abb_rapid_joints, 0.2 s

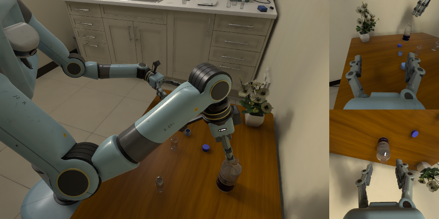R joints 33 32 92 25 -102 22, 565 -466 198, 32 -13 -94, 40 92 0, 60. L joints 30 -8 54 -101 59 -96, 617 -46 103, 42 -90 -14, -91 -42 0, 104. Torso joints 383. Camera 281 -690 617, 30 70 -65, 91 -40 -1
T_ROB_R: MoveAbsJ [33.3,32.4,92.2,24.7,-102.4,21.6], vmax, fine, tool0;
T_ROB_R: g_MoveTo 60.4;
T_ROB_L: MoveAbsJ [30.2,-8.4,53.6,-101.1,59.4,-96.5], vmax, fine, tool0;
T_ROB_L: g_MoveTo 103.6;
Set_torso [383.4];

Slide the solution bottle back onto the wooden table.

T_ROB_R: MoveAbsJ [28.2,35.7,102.1,29.3,-106.4,27.3], vmax, fine, tool0;
T_ROB_L: MoveAbsJ [29.5,-7.8,54.8,-100.8,60.0,-96.1], vmax, fine, tool0;
